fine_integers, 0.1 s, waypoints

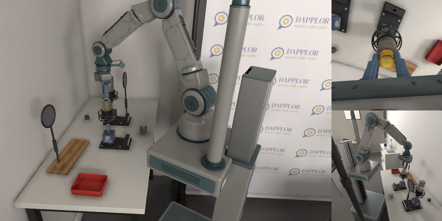R 529 41 295, 0 1 -100, -81 58 1, 29. Base. Camera -245 837 786, 42 -78 -47, -87 -50 4
52902,4074,29533,-14354,27936,98,2861,0,0,0

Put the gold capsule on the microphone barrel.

52902,4074,28533,-14355,27937,96,2480,9,0,6
